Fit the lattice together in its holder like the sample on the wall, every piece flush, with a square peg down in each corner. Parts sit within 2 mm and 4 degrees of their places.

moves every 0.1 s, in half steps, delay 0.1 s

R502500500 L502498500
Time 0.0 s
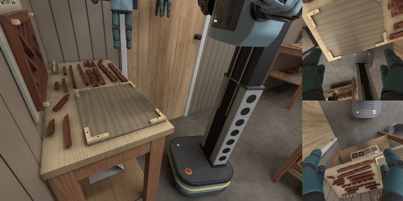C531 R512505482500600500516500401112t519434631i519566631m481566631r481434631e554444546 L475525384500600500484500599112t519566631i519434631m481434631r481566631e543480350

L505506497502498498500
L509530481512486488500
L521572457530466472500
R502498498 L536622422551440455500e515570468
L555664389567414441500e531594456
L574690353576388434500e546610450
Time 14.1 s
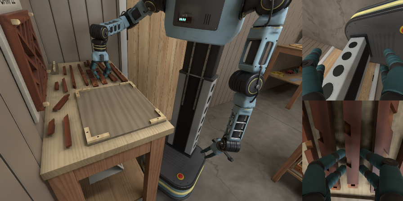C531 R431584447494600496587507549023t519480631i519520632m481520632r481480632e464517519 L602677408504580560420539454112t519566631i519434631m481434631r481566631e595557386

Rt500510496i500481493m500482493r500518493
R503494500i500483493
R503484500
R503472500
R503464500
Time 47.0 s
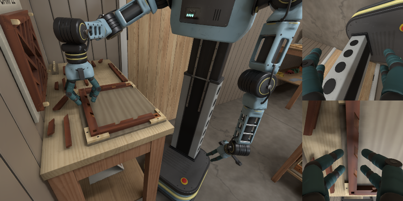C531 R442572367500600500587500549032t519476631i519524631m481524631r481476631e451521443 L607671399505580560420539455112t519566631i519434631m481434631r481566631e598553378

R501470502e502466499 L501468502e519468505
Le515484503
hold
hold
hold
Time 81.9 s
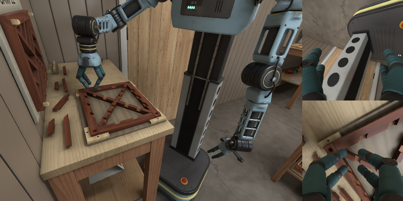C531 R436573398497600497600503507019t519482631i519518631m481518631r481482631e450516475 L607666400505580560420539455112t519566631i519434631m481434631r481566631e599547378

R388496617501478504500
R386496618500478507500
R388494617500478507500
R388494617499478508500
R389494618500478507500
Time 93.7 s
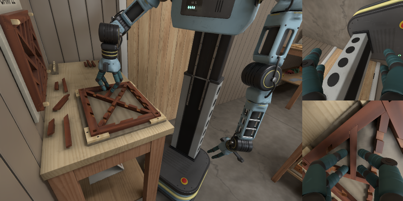C531 R456577400492600501599508489018t519483631i519517631m481517631r481483631e457524475 L607666400505580560420539455112t519566631i519434631m481434631r481566631e599547378

Re578572493 Le500500500
Re590576486
R501500502e599574477
Re605568470
Re597556466
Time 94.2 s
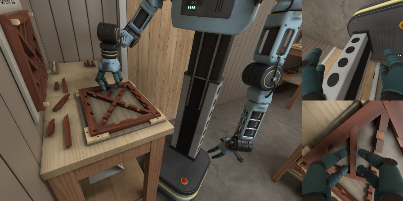C531 R456577399493600500599508489018t519483631i519517631m481517631r481483631e470536474 L607666400505580560420539455112t519566631i519434631m481434631r481566631e600547378

hold
R502500503
hold
hold
hold
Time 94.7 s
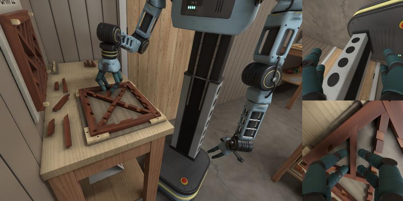C531 R456578400492600501599508489018t519483631i519517631m481517631r481483631e482543469 L607666400505580560420539455112t519566631i519434631m481434631r481566631e599547378

hold
R495486519501500502500r500499500
R486476541504498502500e472482536
R473470579507498500500e443456577
R460474612510498500500e421424614
R449480637512498499500e414390637
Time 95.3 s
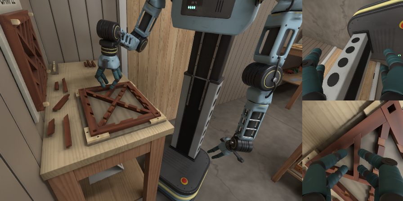C531 R454575405491600503599509489018t519483631i519517631m481517631r481482631e479540475 L607666399505580560420539455112t519566631i519434631m481434631r481566631e600547378

R446486650514496499500e421362644
R446488653516496498500e453366629
R446490650516496498500e494390610
R448490649516496498500e532426594 Le494500499
R446492650514496499500
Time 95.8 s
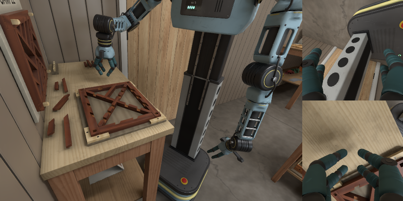C531 R442572435492599511599509492018t519483631i519517631m481517631r481482631e467517502 L607666400505580560420539455112t519566631i519434631m481434631r481566631e601547379

R446494653516496501500e568474566
R443494655516496501500e571484554 Le494500499
R444494657517498499500
R444494657517498499500
R445496655518498501500e553498523
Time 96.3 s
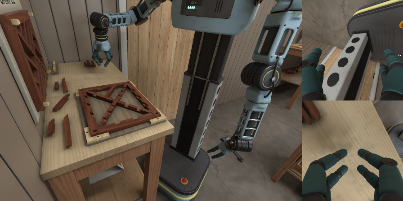C531 R431571465492598519600509496018t519483631i519517631m481517631r481482631e480510516 L607666400505580560420539455112t519566631i519434631m481434631r481566631e599547378

R445496655518496501500e543500517
R445498655517496499500e538512506 Le500500500
R445498655517496499500e525508503
R446504653517498499500
R450510645516498501500e502502499
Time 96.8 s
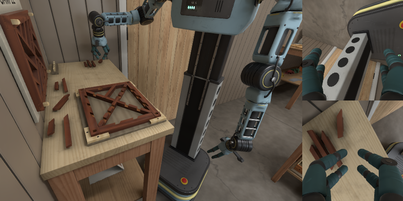C531 R419570497493595529600508500018t519483631i519517631m481517631r481482631e488510519 L607666400505580560420539455112t519566631i519434631m481434631r481566631e599547378

R460518619513498500500e498510494
R473524586510498500500e497516490
R486520551 Le493500498
R495512524
hold
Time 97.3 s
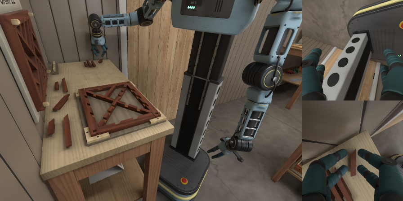C531 R410574520493593536600507502018t519483631i519517631m481517631r481482631e488512518 L607666400505580560420539455112t519566631i519434631m481434631r481566631e599547378

hold
R503500500501500502500
hold
R502508499
R502520496
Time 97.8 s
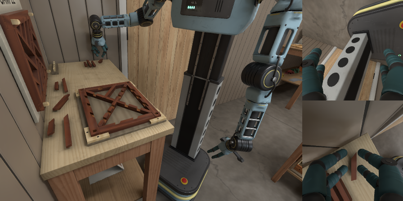C531 R410574521493593537600507502018t519483631i519517631m481517631r481482631e488512518 L607666400505580560420539455112t519566631i519434631m481434631r481566631e599547378

R504532495500502500500
R502534496
R503530498
R502522499
R502514499t500505500i500495500m500495500r500505500
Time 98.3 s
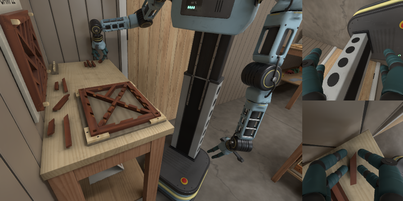C531 R410581520493592537600507501018t519483631i519517631m481517631r481482631e487514517 L607666400505580560420539455112t519566631i519434631m481434631r481566631e599547378

R502508499
Rt500505500i500495500m500495500
Rt500505500i500495500m500495500r500505500
R503500500t500505500i500495500m500500499r500499500
Rt500505500i500495500m500500499r500499500
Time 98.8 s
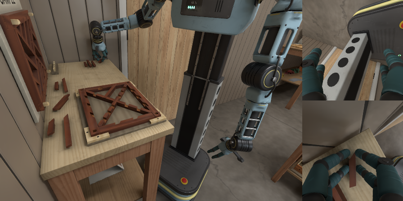C531 R410582520493593537600507501006t519489631i519511631m481513632r481486631e487514517 L607666400505580560420539455112t519566631i519434631m481434631r481566631e599547378

Rt500505500i500495500
Rt500504500i500495500
R502494499t500502499i500496498m500495499r500506498
R502488499t500505497i500491496m500490497r500512496
R502478499t500502498i500496497m500495498r500506498
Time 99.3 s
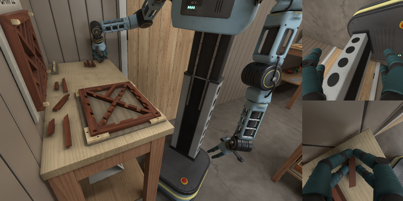C531 R410582520493593537600507501000t519494631i519507631m481513631r481485631e487514517 L607666400505580560420539455112t519566631i519434631m481434631r481566631e599547378

R502468499i500497498
R502462499
R502464499
R502472499m500495499
hold
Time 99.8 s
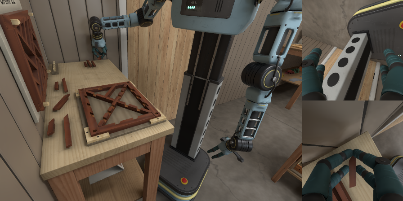C531 R410575520493593537600507501000t519494630i519507630m481513630r481486631e488512518 L607666400505580560420539455112t519566631i519434631m481434631r481566631e599547378

hold
hold
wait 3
R503496498
hold
hold
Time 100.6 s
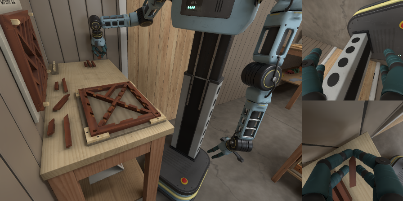C531 R410575520493593537600507501000t519494630i519507630m481513631r481486631e488512518 L607666400505580560420539455112t519566631i519434631m481434631r481566631e599547378

hold
R507488480500496500500
R513476457500490500500
R523472419500484500500
R531474386502476499500
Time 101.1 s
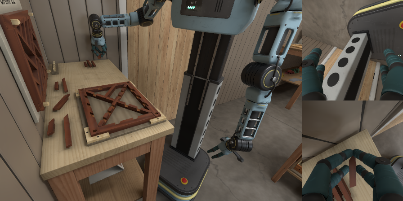C531 R411572516492592537600507504000t519494630i519507630m481513631r481486631e488512518 L607666400505580560420539455112t519566631i519434631m481434631r481566631e599547378

R537484361502472499500
R540490348502470499500
R542496341499470498500
R544498340499468498500
R542498339499468498500
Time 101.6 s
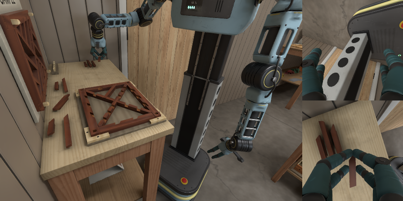C531 R419570484484592536596507526000t519494630i519507630m481513631r481486631e484512516 L607666400505580560420539455112t519566631i519434631m481434631r481566631e599547378

R541498340499468498500e410478465
R542498339498468497500t500501499e383452453
R544498340498468497500e374446438 Le498500501
R545498345498470497500e379454419
R540496356499472498500e411494407
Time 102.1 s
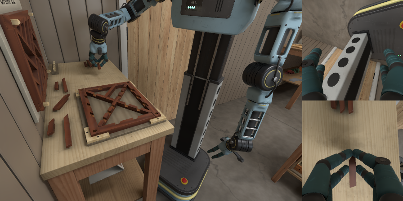C531 R427570454477592532589506545000t519493630i519507630m481513631r481486631e467507509 L607666400505580560420539455112t519566631i519434631m481434631r481566631e600547379

R539496357499472498500e439534398 Le496500498
R539496351499472498500e459556385
R542496341499468498500e464554371 Le490500497
R541496337497468500500e465538363
R543496336497466500500e469520358
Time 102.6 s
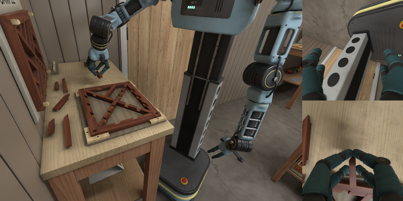C531 R436570420472592527577505564000t519493630i519507630m481513631r481486631e452515481 L607666400505580560420539455112t519566631i519434631m481434631r481566631e600547378

R541496337497468500500e472502355
R542494339497468500500e478486350
R542494339497468500500e485472350
R541494340497466500500e502474352
R541494340497466500500e518470353
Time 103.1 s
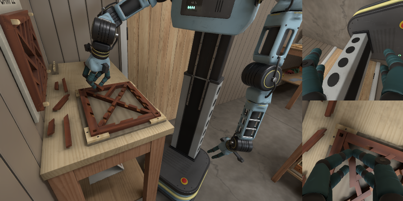C531 R444570390468592521562504578000t519493630i519507630m481513631r481486631e448514457 L607666400505580560420539455112t519566631i519434631m481434631r481566631e599547378

R541500343497468500500e534474358 Le503500500
R541506347497470500500
R535514372498474501500
R527522404497478502500
R516520442
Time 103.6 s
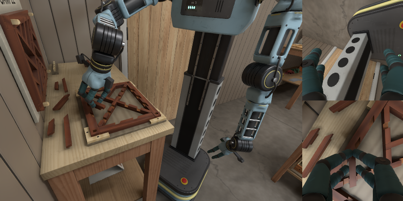C531 R451571359465592514545503589000t519493630i519507630m481513631r481486631e455510428 L607666399505580560420539455112t519566631i519434631m481434631r481566631e599547378

R506512472496492501500
hold
R500500500
hold
hold
